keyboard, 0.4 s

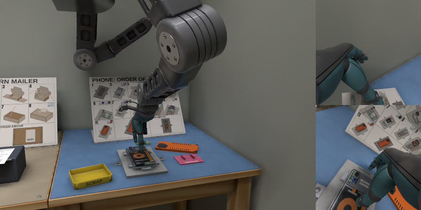R -69 317 862, 0 100 -2, -29 2 96, 54, tips 15 -1 124, 15 93 127, 6 44 74, -10 40 66. L 99 39 1106, 0 100 0, -95 0 -30, 96, tips 15 12 123, 21 -106 124, 4 -106 125, -13 -107 122. Base. Camera 368, 0 20 98, 100 -1 0

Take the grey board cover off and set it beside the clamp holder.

R> a1 f8 x15 thumb 0 10 -3 index 0 -6 -1 ring 0 0 -1
